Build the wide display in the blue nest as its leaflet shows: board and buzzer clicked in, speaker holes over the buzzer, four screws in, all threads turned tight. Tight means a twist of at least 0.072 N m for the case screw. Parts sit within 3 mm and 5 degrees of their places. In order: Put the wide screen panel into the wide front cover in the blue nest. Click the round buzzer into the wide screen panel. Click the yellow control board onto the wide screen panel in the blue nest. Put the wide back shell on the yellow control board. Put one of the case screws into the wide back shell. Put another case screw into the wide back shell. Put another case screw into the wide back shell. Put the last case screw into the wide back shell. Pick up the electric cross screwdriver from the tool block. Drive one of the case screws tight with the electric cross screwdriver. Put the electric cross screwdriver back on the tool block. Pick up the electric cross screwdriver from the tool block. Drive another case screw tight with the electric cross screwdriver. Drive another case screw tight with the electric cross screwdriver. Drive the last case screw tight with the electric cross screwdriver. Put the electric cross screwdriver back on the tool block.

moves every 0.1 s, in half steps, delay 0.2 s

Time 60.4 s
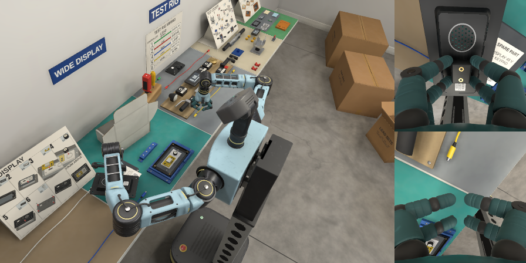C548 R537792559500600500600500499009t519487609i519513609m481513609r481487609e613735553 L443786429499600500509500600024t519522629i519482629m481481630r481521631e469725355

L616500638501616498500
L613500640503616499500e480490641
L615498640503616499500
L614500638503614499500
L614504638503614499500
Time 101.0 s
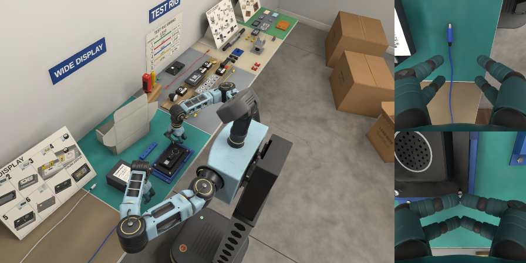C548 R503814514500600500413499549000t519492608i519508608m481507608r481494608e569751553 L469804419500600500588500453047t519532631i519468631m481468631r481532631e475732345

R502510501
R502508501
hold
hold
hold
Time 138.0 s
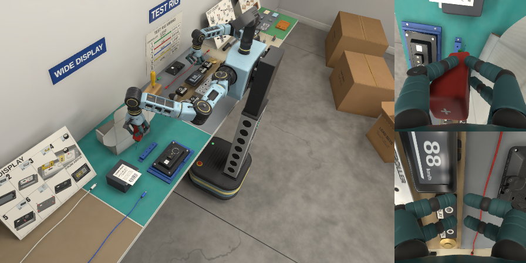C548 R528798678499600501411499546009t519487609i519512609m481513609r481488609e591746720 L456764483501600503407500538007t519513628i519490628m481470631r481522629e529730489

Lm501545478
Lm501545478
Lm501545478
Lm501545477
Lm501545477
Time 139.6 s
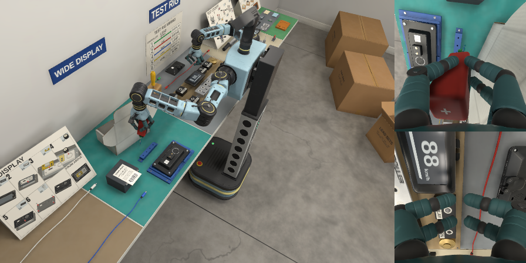C548 R527799678500600500411500547009t519487609i519512609m481513609r481488609e591746720 L462764493501600502407500538007t519513628i519490628m481470631r481522629e536729486

L596496648m501545477
L584498653m501545477
L561498658m501545477
L535496664503504497500m501545477
L506494664501516496500m501545477
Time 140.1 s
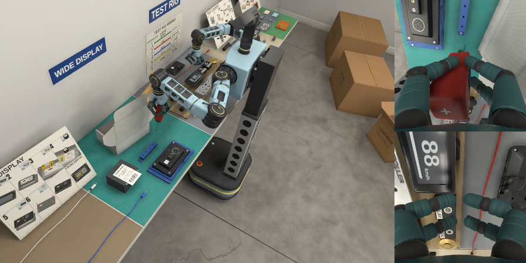C548 R527798678500600500411499547009t519487609i519512609m481513609r481488609e591746720 L481764522500600501407500538007t519513628i519490628m481470631r481522629e544729484

L479490664501532496500m501545477
L455486660499558496500m501545477
L433482655498584493500m501545477
Re500502500 L419476648496606492500m501545477e346512642
L409474645494622494500m501545477e372482655
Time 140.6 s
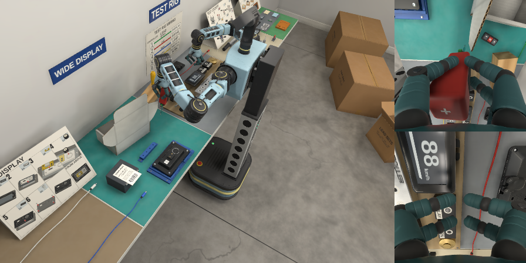C548 R527799678500600501411499547009t519487609i519512609m481513609r481488609e591746720 L481763554503600500414502551007t519513628i519490628m481470631r481522629e520731493

L407472639491630495500m501545477e402446653
L406472635490634499500m501545477e427420655
L413474620491622501500m501545477e455412639
L424480599492604504500m501545477e474422622
L445486570494576504500m501545477e488444591
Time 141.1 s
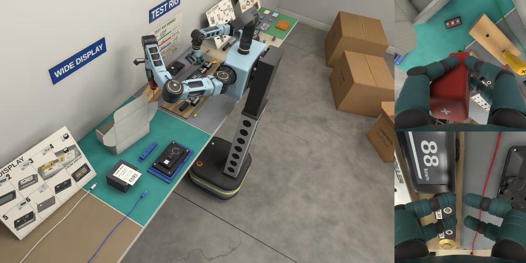C548 R527799678500600501411499546009t519487609i519512609m481513609r481488609e591747720 L463759582507599492479510597007t519513628i519490628m481470631r481522629e495727523

L464494545496548505500m501545477
L482498523499526504500m501545477
L492498510t499490496m501545477
Lm501545477
Lm501545477
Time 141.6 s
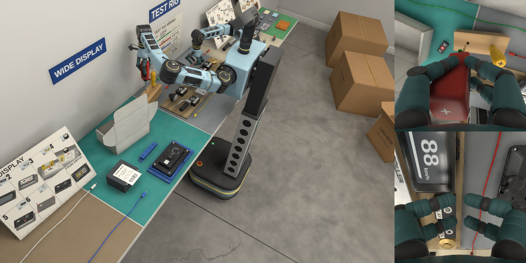C548 R527799678500600500411499546009t519487609i519512609m481513609r481488609e591746720 L451758597501599485530514594007t519513628i519490628m481470631r481522629e491717541

Lm501545477
Lm501545477
Lm501545477
Lm501545477
L501496496m501545477
Lm501545477
Lm501545477
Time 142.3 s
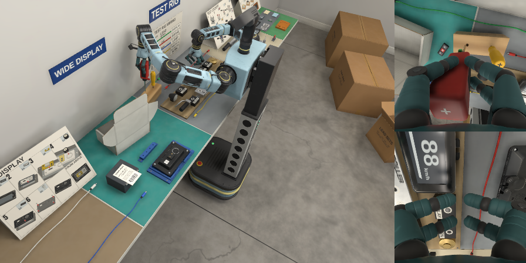C548 R527799678500600500411499547009t519487609i519512609m481513609r481488609e591746720 L451758598499599486532514594007t519513628i519490628m481470631r481522629e491717541

Lm501545477
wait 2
L506500500
L508504501
L512510502
L514514503
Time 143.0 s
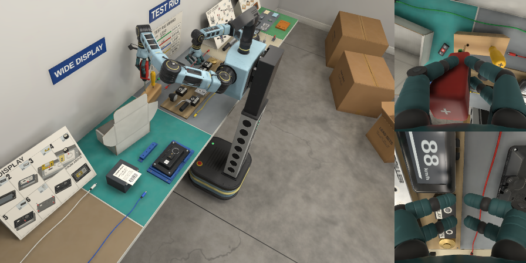C548 R527799678500600500411499547009t519487609i519512609m481513609r481488609e591746720 L451758597499599486532514594007t519513628i519490628m481470631r481522629e491717541

L514516503
L514516503
L510516501
L508518501
L506522500
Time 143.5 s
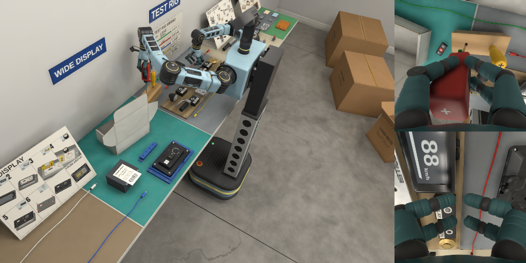C548 R527799678500600500411499547009t519487609i519512609m481513609r481488609e591746720 L453761598499599485532514594007t519513628i519490628m481470631r481522629e491718540

L504526499
L504532499
L503536499
L503542499
L503546499
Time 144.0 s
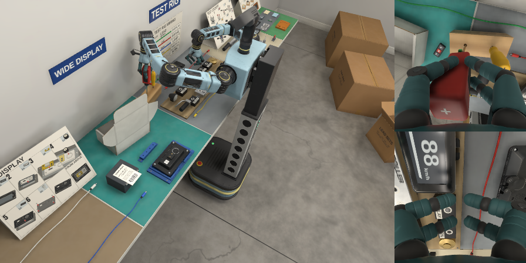C548 R527799678500600500411499547009t519487609i519512609m481513609r481488609e591746720 L453767598500599486532514594007t519513628i519490628m481470631r481522629e491720539

L503548499
L503546499
L503540499
L503530499
L504520501
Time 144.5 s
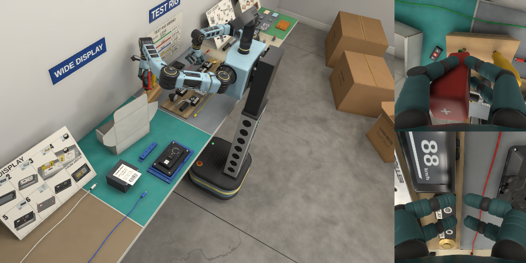C548 R527799678500600500411499547009t519487609i519512609m481513609r481488609e591746720 L453777598500599485532514594007t519513628i519490628m481470631r481522629e490724538

L504510501
L503504499
L503500499
hold
hold
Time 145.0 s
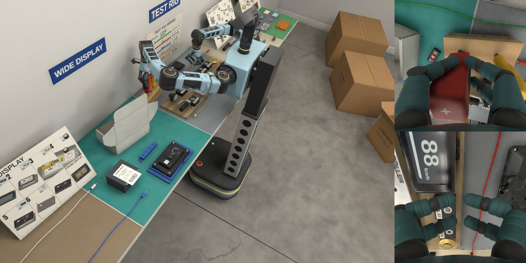C548 R527799678500600500411499547009t519487609i519512609m481513609r481488609e591746720 L453781598499599485532514594007t519513628i519490628m481470631r481522629e490726538

L503498499t500492497i500507497m501536486r500468482
Lt500497499i500502499m500513497r500488496
Lt500501500i500499500m500499500r500501500
Lt500503500i500497500m500497500r500503500
L502496501t500505500i500495500m500496500r500505500
Lt500522502i500472502m500484500r500519501
Lt500524503i500469502m500482500r500519502
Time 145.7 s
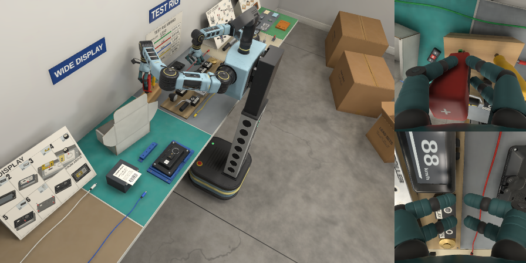C548 R527799678500600500411499547009t519487609i519512609m481513609r481488609e591746720 L453781598499599486532514594011t519516628i519488628m481466631r481524629e490726538

Li500477502m500490500r500512502
Lt499508501m500500499
Lt499503500m500506500r500501500
Lt500502500
hold
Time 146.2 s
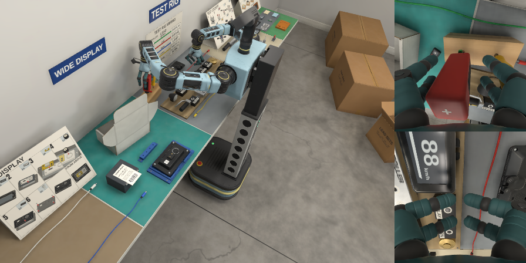C548 R527799678500600500411499547009t519487609i519512609m481513609r481488609e591746720 L453781598499599485532514594065t519540631i519459631m481454631r481541631e490726538

L503498499t500501500
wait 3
L503498499
hold
L503498497
L501498496
L500498494
hold
L500498494
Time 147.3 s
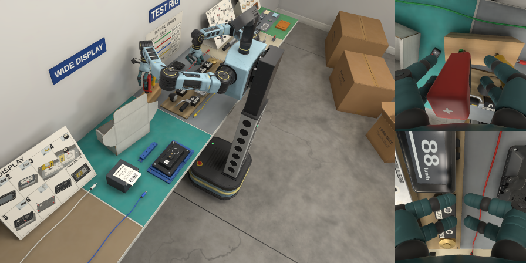C548 R527799678500600500411499547009t519487609i519512609m481513609r481488609e591746720 L453781598499599485532514594067t519542631i519459631m481457631r481542631e490726538

hold
hold
L503492499
L503482499
L503466499
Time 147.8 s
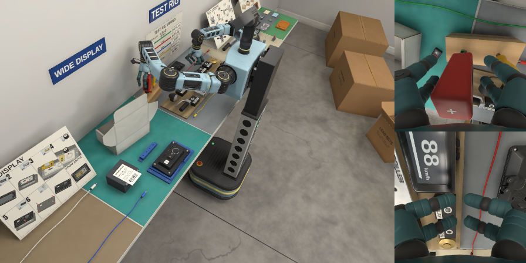C548 R527799678500600500411499547009t519487609i519512609m481513609r481488609e591746720 L453781597500599485532514594067t519542631i519459631m481457631r481542631e490726538

L503450499
L503432499
L503418499
L506410496500498500500
L515410492500492500500
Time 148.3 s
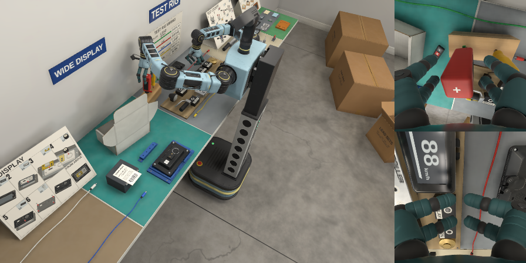C548 R527799678500600500411499547009t519487609i519512609m481513609r481488609e591746720 L453772597499599486532514594067t519542631i519459631m481457631r481542631e490723538

L534418482500478500500e513460486
L553430467502460501500e522456461
L578450444502436501500
L596468421504418501500
L605490396504402499500
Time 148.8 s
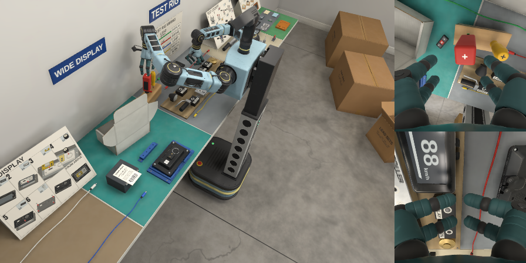C548 R527799678500600500411500547009t519487609i519512609m481513609r481488609e591746720 L458755594500599487518513597067t519542631i519459631m481457631r481542631e493716535

L605506377504394499500
L600518365504390499500
L594526359504388501500
L588536357504388501500
L580548356502388501500
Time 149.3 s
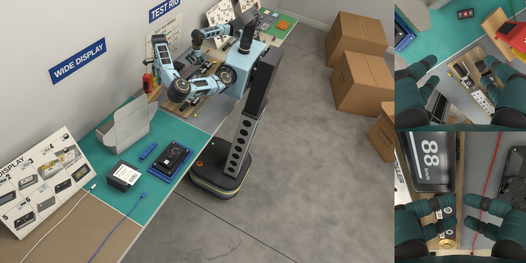C548 R527799678500600500411500547009t519487609i519512609m481513609r481488609e591746720 L478755571505600493452508587067t519542631i519459631m481457631r481542631e503719511

L564562359502390501500
L548576364500390500500
L523590369497388501500e647550446
L506600371496388501500e640512461
L488606367493388502500
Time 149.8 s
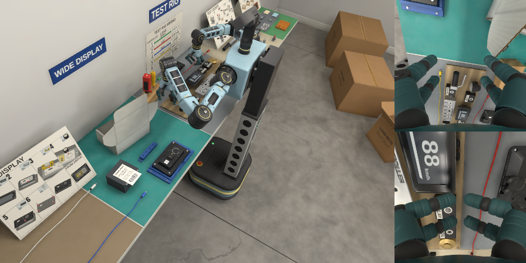C548 R527798678500600500411499547009t519487609i519512609m481513609r481488609e591746720 L491766543506600501404505529067t518542631i519459631m481457631r481542631e530737488

L480606366492388504500
L473608366492388504500
L472608370494390506500e551500498
L474602382494400506500e532504500
L478588396494412504500e519506500
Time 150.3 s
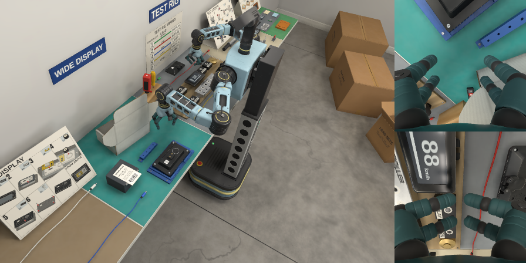C548 R527798678500600500411499547009t519487609i519512609m481513609r481488609e591747720 L487787517504600503412505452067t518542631i519459631m481458631r481542631e553739483

L485568419494432504500e508506501
L490548442495450503500
L494528466
L499512483497486503500
L502504494
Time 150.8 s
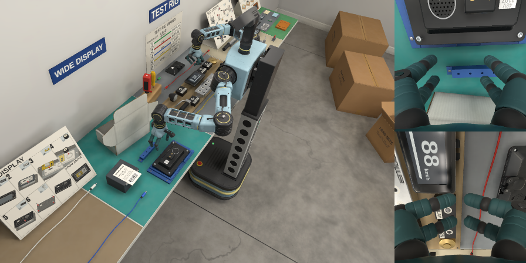C548 R527798678500600500411499547009t519487609i519512609m481513609r481488609e591746720 L483803500501600501448502415067t518542631i519459631m481458631r481542631e557740483

hold
hold
L502498501500500500500
L502500501
L500504500
L498512499
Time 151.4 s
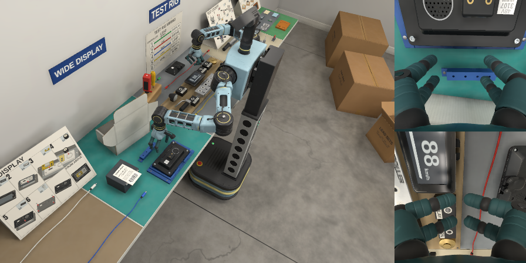C548 R527798678500600500411499547009t519487609i519512609m481513609r481488609e591746720 L482804498500600500451500413067t518542631i519459631m481458631r481542631e557740483

L495518496
L495526496
L493532496500502500500
L495534496
L499532497
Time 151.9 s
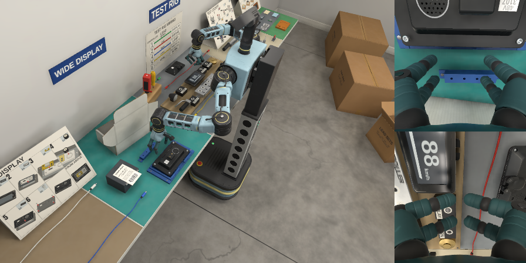C548 R527798678500600500411499547009t519487609i519512609m481513609r481488609e591746720 L481808497500600500451500413067t518542631i519459631m481458631r481542631e556740483

L503528497
L505522497
L507514498e502506501
L507508498e506506500
L508502496e506504500
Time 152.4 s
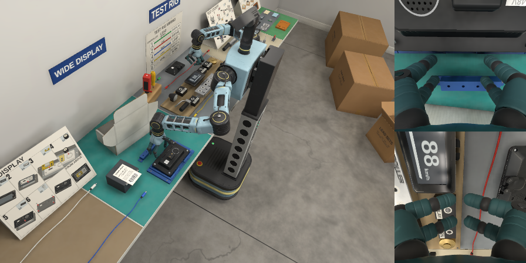C548 R527798678500600500411499547009t519487609i519512609m481513609r481488609e591746720 L481814497500600500450501413067t518542631i519459631m481458631r481542631e554739483

L509500497e506502500
L509498497e506500500
L509498497e506500500
Le506502500
hold
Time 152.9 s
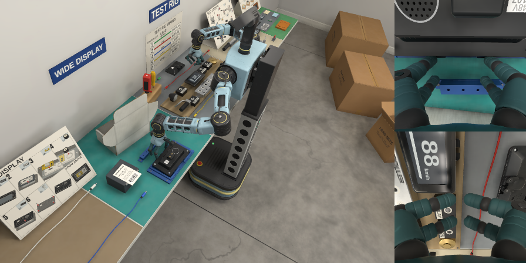C548 R527798678500600500411499547009t519487609i519512609m481513609r481488609e591746720 L482815496500600500450500413067t518542631i519459631m481458631r481542631e555740483

L504494501
L501488503i500499500
L499478504
L496468505
L494460504
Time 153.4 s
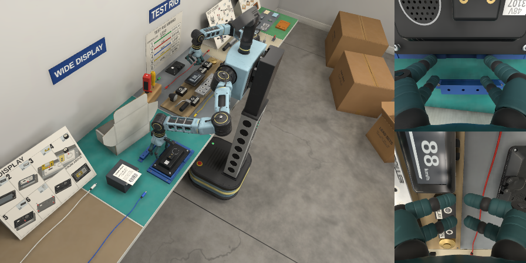C548 R527799678500600500411499547009t519487609i519512609m481513609r481488609e591746720 L482814496500600500450500413067t518542631i519458631m481458631r481542631e556740483

L497456503
L497458501
L499466502
L501476503
hold
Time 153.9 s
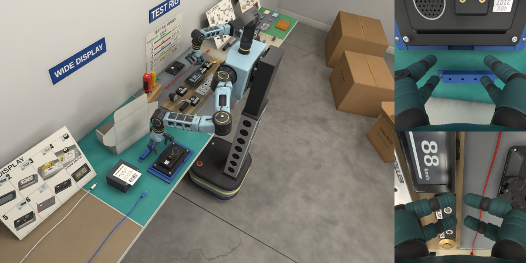C548 R527799678500600500411499547009t519487609i519512609m481513609r481488609e591746720 L481806496500600500450500413068t518542631i519458631m481458631r481542631e556739483

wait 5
L501498503
hold
hold
hold
L501484503500508500500t500495500i500505500m500504500r500495500
L503466503500516500500e502506501
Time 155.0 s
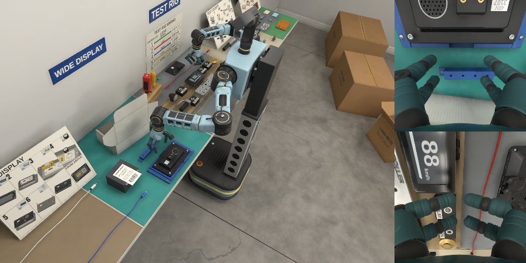C548 R527798678500600500411499547009t519487609i519512609m481513609r481488609e591746720 L481804497500600500450500413068t518542631i519458631m481458631r481542631e556739483

L502434507500532500500m500504500
L505406510500548500500t500497500i500505500m500506500r500494500
L504374514500566500500t500491499i500513499m500514499r500486499e496494499
L505352516500578500500t501500500i500500499m500501500r500501500e488482498
Re500502500 L506340521500586500500t500503500i500497500e479460499
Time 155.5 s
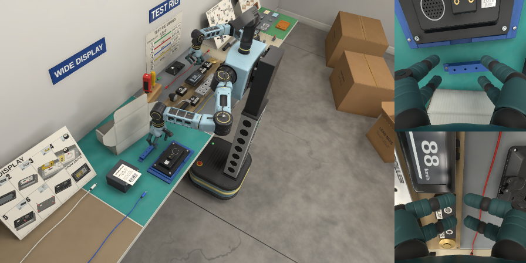C548 R527798678500600501411499547009t519487609i519512609m481513609r481488609e591746720 L481795498500600500438500422058t518537631i519463631m481462631r481537631e556739483

Re500498500 L505342529500590500500e474438502
L506362551500592500500r500503500e472432503
L507388574500592500500e468434506
L508422606499592497500i500499500e461436510
L510452634501592498500e453442514
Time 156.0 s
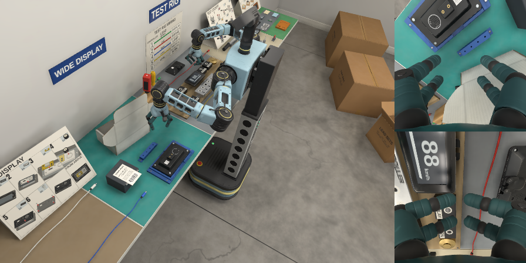C548 R527798678500600501411499547009t519487609i519512609m481513609r481488609e591746720 L481765502499600500405499468057t519537631i519464631m481464631r481537631e553731483

L511478656501592498500e439452517
L511492666503592499500e417480521
L504498670503592499500
L492500666503590499500
L476502652504584499500
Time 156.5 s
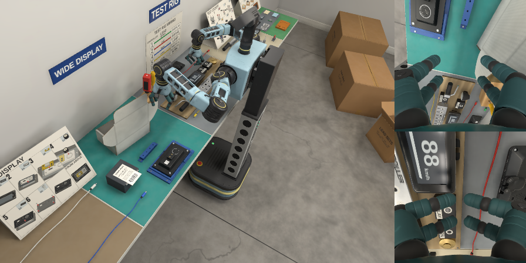C548 R527798678500600501411499547009t519487609i519512609m481513609r481488609e591746720 L483755528500600499405500532058t518537631i519463631m481464631r481537631e542720486

Re498500499 L463502640504578499500e348574588
Re500500500 L448500635503578499500e365544600
Re500500500 L432496638501582503500e379510615
Re500500500 L422498645499588502500e393484624
L415502646501590504500e412464624
